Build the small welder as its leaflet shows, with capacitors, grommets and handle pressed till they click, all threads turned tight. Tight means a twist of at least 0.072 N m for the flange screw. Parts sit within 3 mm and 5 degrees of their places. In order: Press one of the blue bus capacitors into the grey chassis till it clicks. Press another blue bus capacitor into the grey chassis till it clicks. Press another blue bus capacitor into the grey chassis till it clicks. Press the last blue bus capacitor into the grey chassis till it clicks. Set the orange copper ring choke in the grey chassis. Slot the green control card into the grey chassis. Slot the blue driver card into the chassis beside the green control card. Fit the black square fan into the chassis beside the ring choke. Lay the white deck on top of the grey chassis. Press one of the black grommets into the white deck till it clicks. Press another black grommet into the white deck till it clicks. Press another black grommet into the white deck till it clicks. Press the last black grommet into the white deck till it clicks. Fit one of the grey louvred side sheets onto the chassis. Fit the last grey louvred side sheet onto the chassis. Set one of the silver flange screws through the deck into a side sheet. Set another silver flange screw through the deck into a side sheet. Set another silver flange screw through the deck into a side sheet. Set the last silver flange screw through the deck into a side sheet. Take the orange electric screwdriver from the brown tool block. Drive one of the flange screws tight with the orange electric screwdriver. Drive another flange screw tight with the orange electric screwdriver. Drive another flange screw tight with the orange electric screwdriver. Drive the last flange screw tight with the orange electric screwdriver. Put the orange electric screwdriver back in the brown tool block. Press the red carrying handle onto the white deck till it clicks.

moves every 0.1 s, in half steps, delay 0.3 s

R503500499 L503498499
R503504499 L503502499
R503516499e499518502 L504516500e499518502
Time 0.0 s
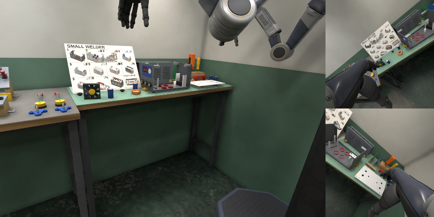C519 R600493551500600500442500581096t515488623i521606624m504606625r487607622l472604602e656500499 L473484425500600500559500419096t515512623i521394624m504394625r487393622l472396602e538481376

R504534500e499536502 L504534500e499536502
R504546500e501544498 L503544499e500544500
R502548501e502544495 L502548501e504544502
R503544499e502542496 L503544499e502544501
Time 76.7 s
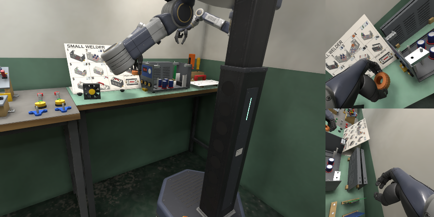C519 R531496621490599509401490494016t515531624i523563625m506562626r490540566l478539560e620475578 L462529510500600500554500416046t516483624i524421625m506422625r490459557l478458551e454511418

R504582501504464500500 L565454558500508500500e454456626
R503586499504464500500 L574474564500510500500e474466630
R501586496504464500500 L577488565500510500500e491474626
R503578497504468500500 L577496565502508501500e506478621
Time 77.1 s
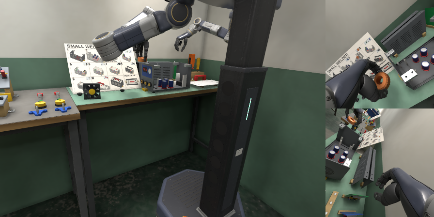C519 R531511622488599508405491469016t515531624i523563625m506562626r490540566l478539560e614483579 L472517520500600500550500414046t516483624i524421625m506422625r490458556l478458550e441501442

R501564496503476499500 L577498565502510501500e517482614
R501544496503486499500 L577498565500510500500e526484607
R501526496 L577498565500510500500e533484600
R501510498 L578498564502510501500e541484592
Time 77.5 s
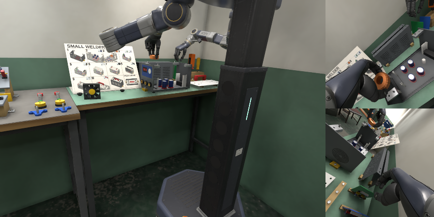C519 R531530622486599507416492446016t515531624i523563625m506562626r490540566l478539560e608489578 L491516537500600500543500410046t516483624i524421625m506422625r490458556l478458550e441496470

L578500564503510499500e546484583
L575504565501510498500e550488574
L572512563500508500500e551494566
L563534553502508501500e544508546
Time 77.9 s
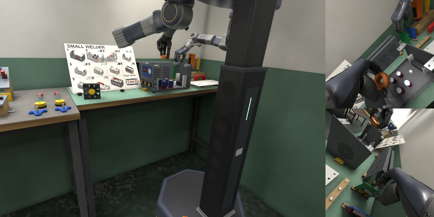C519 R531533623486599507416492446016t515531624i523563625m506562626r490540566l478539560e607491578 L506517550500600500537500407046t516483624i524421625m506422625r490458556l478458550e451492491

L550560542503506499500e535522525
L529582525503504499500e522544500
L512594507e512560481
L503598499e507558473
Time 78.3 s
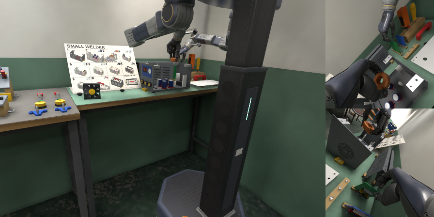C519 R531533623486599507416492446016t515531624i523563625m506562626r490540566l478539560e607491578 L520524563500600499532500405046t516483624i524421625m506422625r490458556l478458550e461493502

R500498496 L497594497e502548473
L498572495e502532479
L500544496
L499522497
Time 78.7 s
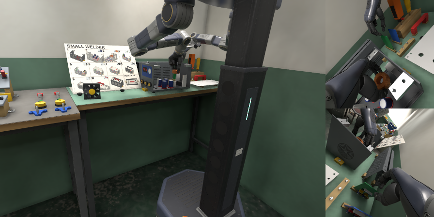C519 R531533623486599508416492446016t515531624i523563625m506562626r490540566l478539560e607491578 L522546564500600500531500405046t516483624i524421625m506422625r490458556l478458550e463505498

L500510496
L499500497
L499498497
hold
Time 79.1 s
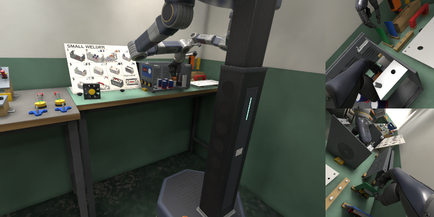C519 R531533623486599508416492446016t515531624i523563625m506562626r490540566l478539560e607491578 L522553564500600500531500405046t516483624i524421625m506422625r490458556l478458550e464508496

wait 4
R498498495
hold
hold
hold
L499508497
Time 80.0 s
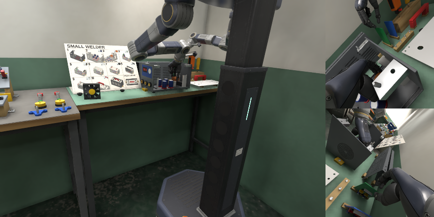C519 R531533622486599508416492446016t515531624i523563625m506562626r490540566l478539560e607491578 L522553564500600500531500405046t516483624i524421625m506422625r490458556l478458550e464508495

L497518497
L498524495
R500496496 L500526496
L499526497
L499524497
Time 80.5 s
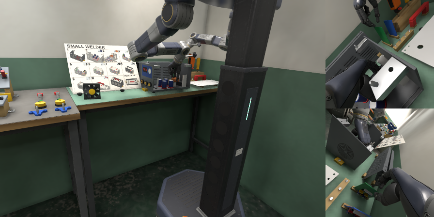C519 R531533622486599507416492446016t515531624i523563625m506562626r490540566l478539560e607491578 L521556564500600500531500405046t516483624i524421625m506422625r490458556l478458550e464510494

L501518498t500483497r499499500
L499514497e500500500
L501508496
L499500497
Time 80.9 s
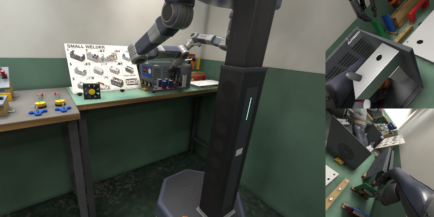C519 R531533622486599507416492446016t515531624i523563625m506562626r490540566l478539560e607491578 L521562564500600500531500405046t516483624i524421625m506422625r490458556l478458550e465512493

hold
hold
Lt501487498i499507499m500507499
L501500496t500496500i500502500m500502500
Lt500501500i500499500m500499500
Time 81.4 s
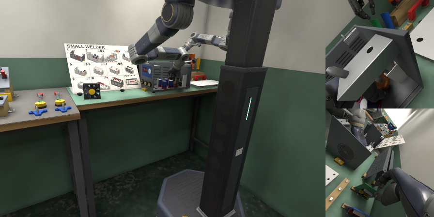C519 R531533622486599508416492446016t515531624i523563625m506562626r490540566l478539560e607491578 L521564564500600500531500405047t515483624i524421625m506421625r490457556l478458550e465512493

Lt500502500i500498500m500498500
L499500497t500503500i500497500m500497500
Lt500504500i500496500m500496500
Lt500505500i500496500m500496500r500502504l500502504
Li500498500r500501503l500501503
Lm500499500r500502507l501502506
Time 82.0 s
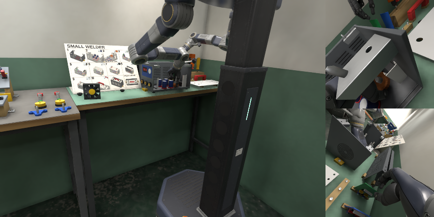C519 R531533622486599508416492446016t515531624i523563625m506562626r490540566l478539560e607491578 L521564564500600500531500405054t515487624i524418625m506418625r490457556l478458550e465512493

Ll501501502
Lr500500504l500500502
Lr500500502l500500502
Lr500500502
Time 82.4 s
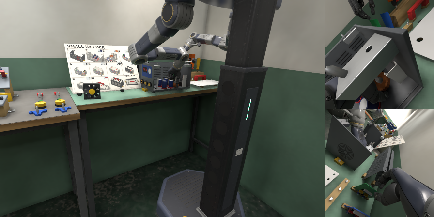C519 R531533622486599508416492446016t515531624i523563625m506562626r490540566l478539560e607491578 L521564564500600500531500405060t515490624i524416625m506416625r490460563l478461556e465512493

hold
Lr500500502l501500502
R499502497 L501496498
R496516499 L501484498
R494530500500498500500 L499468497
R494532498 L499446497
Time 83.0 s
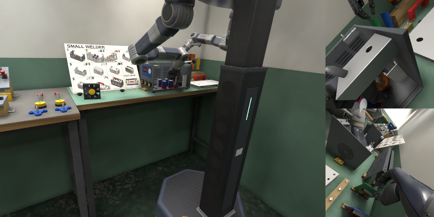C519 R531533622486599508416492446016t515531624i523563625m506562626r490540566l478539560e607491578 L521564564500600500531500405060t515490624i524416625m506416625r490459566l479461559e465512493

R497526497t500505500i500496500m500495500 L499428497e491470518
Rt500506500i500495500 L501410496e490458524
R500502496i500495500m500494500 L499398497e492456525
R500498496501500498500t500505500i500494500m500494500 L490396492e488456519
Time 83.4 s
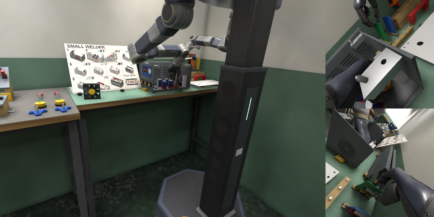C519 R530539623486599507417492445016t515531624i523563625m506562626r490540566l478539560e605494578 L521555564500600500531500405060t515490624i524416625m506416625r490459566l479460559e463508495

Rt500505500i500495500m500494500 L476402484500498500500e482458508
R499498497500500500500t500505500i500494500m500499499 L451420472500496500500e467468485
Rt500502500i500497500m500498499 L428440458500494500500e454482460
Rt501505498i499497499m500496498l501500499 L416460451500492500500e447494440
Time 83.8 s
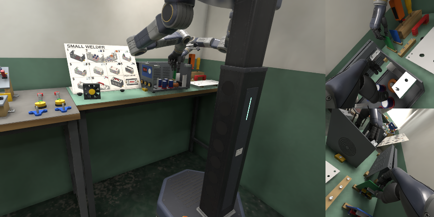C519 R530540622487599507417493445003t515538625i524556626m506555626r490540566l478539560e605494578 L520533563500600501531501405060t515490624i524416625m506416625r490459566l479460559e461499499

Rt501510496i499495497m500493497r500500497l501500497 L411474447498492499500e447500427
Rt501513495i499494497m499492497 L409482446498492499500e451504418
Rt501512495i499494497m499493497r500500497 L409482446500492500500e458506412
Rt501512496i498493498m499492497r500500497l501500498 L411480447500492500500e465504410
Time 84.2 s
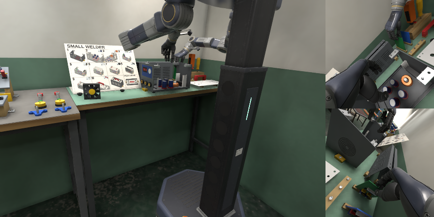C519 R530540623486599507417493445000t515540625i524554626m506554626r490540566l479539559e605494578 L504521554500600501536501407060t515490624i524416625m506416625r490459566l479460559e449496487

R501494496l501501498 L411480447499492502500e470504408
R501482496r500500497l501501498 L411482447499492502500e478504409
R501466498t501513495r500500497l500500498 L411482447498492499500e486504410
R501448498 L411480447498492499500e494506413
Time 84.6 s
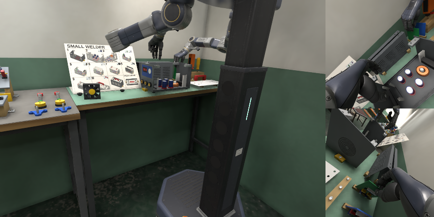C519 R530540622486599507417493445000t515540624i523553626m506553626r490540561l479539556e605494578 L481517541500600501542501409060t515490624i524416625m506416625r490459566l479460559e441498466

R501432498i499495498m500494497r500501497l500500498 L409480446500492500500e501504416
R501416498 L409480448500492500500e504502420
R501402498 L411480449499492502500e507500429
R500398496i499494497r499501499l500501499 L411482447499492502500e510500437
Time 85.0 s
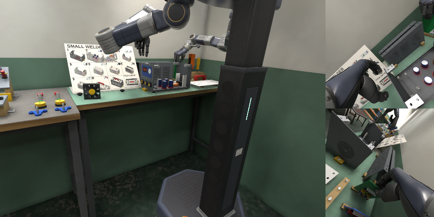C519 R530532623486599507417493445000t515540624i523553626m506552626r490540559l479540554e606489579 L464513531500600500547500412060t515490624i524416625m506416625r490459566l479460559e440499446

R497398490 L415486449500492500500e513502445
R491402479 L439510463500494500500e517514457
R481406467r500501499l500501499 L470536479
R471424448501500498500 L488538491
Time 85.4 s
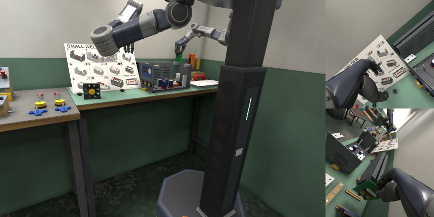C519 R530511622487599507417493445000t515540624i524553625m507552626r490541557l479541552e605478581 L443509520500600500552500415060t515490624i524416625m506416625r490459566l479460559e442499431

R461442431e497476501 L499526497
R457462420501500498500
R453476414 L503502499
R449486413500502500500
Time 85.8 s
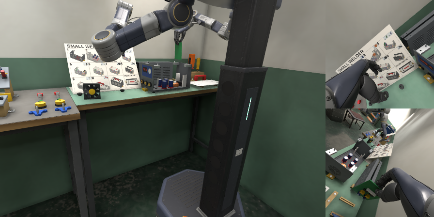C519 R524492613487599508417494445000t515540624i524553625m507552626r490542556l478542551e604471581 L436516516500600500554500416060t515490624i524416625m506416625r490459566l479460559e446505426

R449490413501502498500e485494500
R450492411e478486502
R450490409e471486501 L503498499
R451490412503500499500
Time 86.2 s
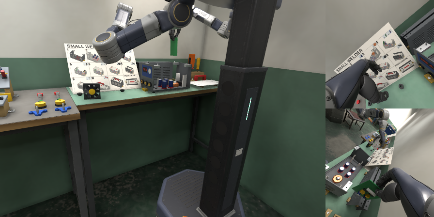C519 R513487595489599509416495446000t515540624i524553625m507552626r490542556l478542551e602470581 L436517516500600500554500416060t515490624i524416625m506416625r490459566l479460559e446505426

R451490412
R450490411
R450490411500500500500e448478494
R451490412501500498500e445470491
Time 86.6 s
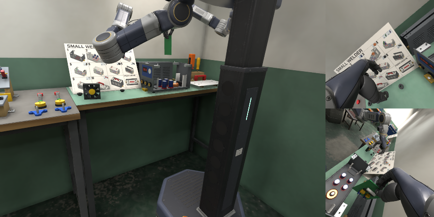C519 R500485573490599510416498446000t515540624i524553625m507552626r490542556l478542551e595467581 L437517516500600500554500416060t515490624i524416625m506416625r490459566l479460559e446505426

R451490412e442470488
R451496412502500501500
R453506414503500499500
R460534428
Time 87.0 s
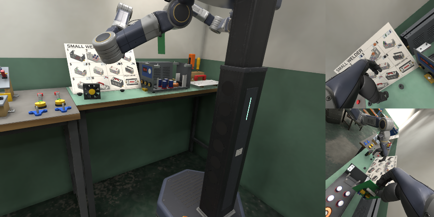C519 R490483555492599511416499446000t515540624i524553625m507552626r490542556l478542551e583461580 L436516516500600500554500416060t515490624i524416625m506416625r490459566l479460559e446505427

R470564447e464524492
R486586471e487534499
R498592488
R505584498t502513495m499493496r500501500
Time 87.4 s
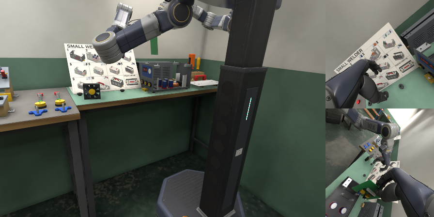C519 R478491537493599512416501446000t515540624i524553625m507552626r490542556l478542551e571461576 L436517516500600500554500416060t515490624i524416625m506416625r490459566l479460559e446505426

R504570500
R504552500
R503536499e502512501
R503522499e502506501
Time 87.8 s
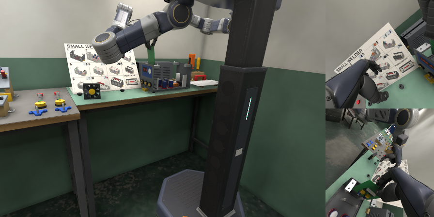C519 R478510536493599512416500446000t515540624i524553625m507552626r490543556l478542551e572471577 L436516516500600500554500416060t515490624i524416625m506416625r490459566l479460559e446505427

R504514500
R504508500
hold
R503500499
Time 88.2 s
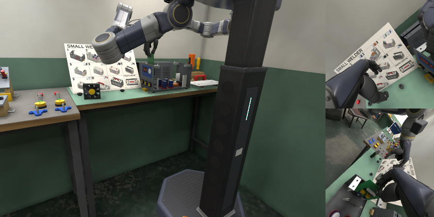C519 R478516536492599512416500446000t516540624i524553625m507552626r490543556l478542551e573474578 L436517516500600500554500416060t515490624i524416625m506416625r490459566l479460559e445505427

hold
hold
hold
hold
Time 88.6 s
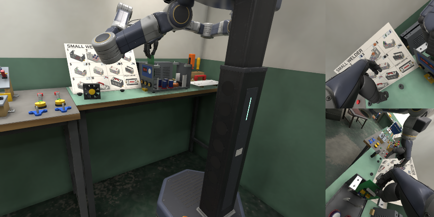C519 R478517536492599512416500446000t516540624i524553625m507552626r490543556l478542551e573474578 L436517516500600500554500416060t515490624i524416625m506416625r490459566l479460559e445505427

hold
R504498500
R506498502 L506498500
R506498502
hold
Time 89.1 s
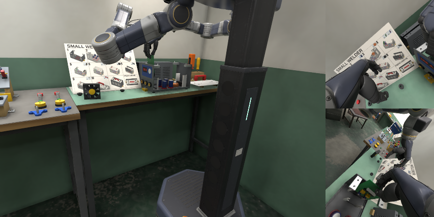C519 R478517536492599512416500446000t516540624i524553625m507552626r490543556l478542551e573474578 L436517516500600500554500416060t515490624i524416625m506416625r490459566l479460559e445505427

hold
R504498501499494508500
R503496503498490516500
R505498504499492514500
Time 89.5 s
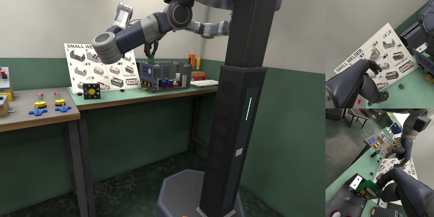C519 R478517536492599512416500446000t516540624i524553625m507552626r490543556l478542551e573474578 L437517516500600500554500416060t515490624i524416625m506416625r490459566l479460559e445505427

R504502500
hold
hold
R503500499
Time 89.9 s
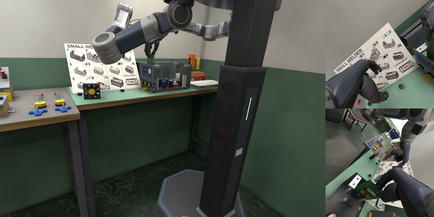C519 R478516537483598510419492441000t516540624i524553625m507552626r490543556l478542551e577478579 L437516517500600500554500416060t515490624i524416625m506416625r490459566l479460559e445505427

hold
hold
hold
hold
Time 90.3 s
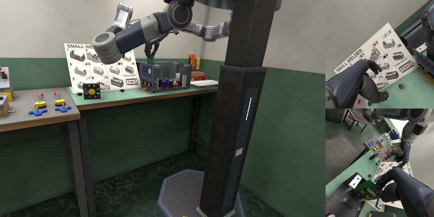C519 R478517536483598510419492441000t516540624i524553625m507552626r490543556l478542551e577478579 L437517516500600500554500416060t515490624i524416625m506416625r490459566l479460559e445505427

R503502499498498499500
R501504498
R501506498
R503508499
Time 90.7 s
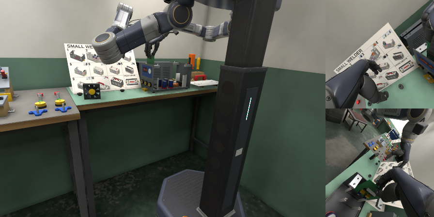C519 R478517537483598510420492441000t516540624i524553625m507552626r490543556l478542551e577479579 L437517516500600500554500416060t515490624i524416625m506416625r490459566l479460559e445505427

R504510500
R504512500
R503510499
R503508499
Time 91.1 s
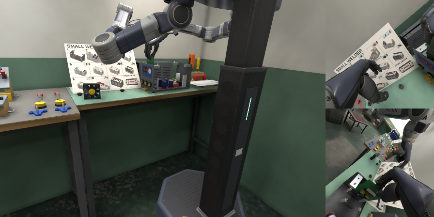C519 R478519536484598509420492441000t516540624i524553625m507552626r490543556l478542551e577480578 L437517516500600500554500416060t515490624i524416625m506416625r490459566l479460559e445505427

R503506499
hold
R504500500
hold
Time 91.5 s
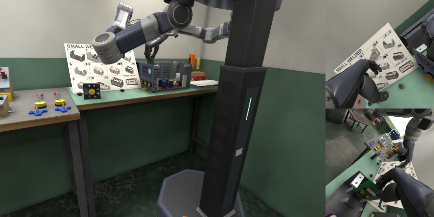C519 R478521536484598509420492441000t516540624i524553625m507552626r490543556l478542551e577482578 L437517516500600500554500416060t515490624i524416625m506416625r490459566l479460559e445505427

hold
hold
hold
R503510499497500501500
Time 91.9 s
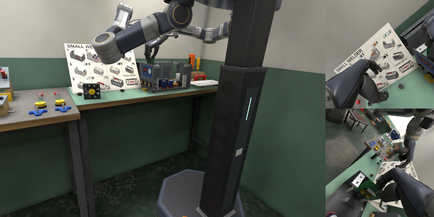C519 R478522536484598509420492441000t516540624i524553625m507552626r490543556l478542551e577482578 L437517516500600500554500416060t515490624i524416625m506416625r490459566l479460559e445505427

R503520499497500503500i499495498
R506522502493500512500e523530501
R508516501487498523500
R508512501483500527500
R508510501483500527500
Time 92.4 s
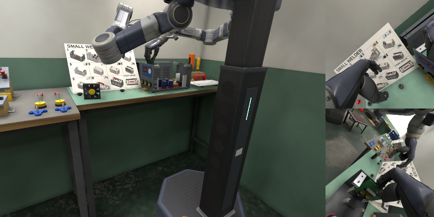C519 R478526537477597505421485441000t516541624i524553625m507552626r490543556l478542551e580486578 L437517516500600500554500416060t515490624i524416625m506416625r490459566l479460559e445505427

R508510501483500527500
R506510502480500529500
R506512502480500529500
R506516502483500527500e536578452
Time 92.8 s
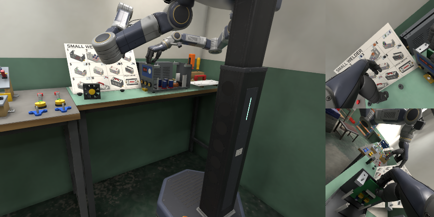C519 R478528537460591493426463444000t516541624i524554625m507553626r490543556l478542551e591501575 L437516517500600500554500416060t515490624i524416625m506416625r490459566l479460559e445505427

R506520500487500523500
R504522500489500517500t502512496i498493498m498490495
R503522499494500510500
R503520499498500506500
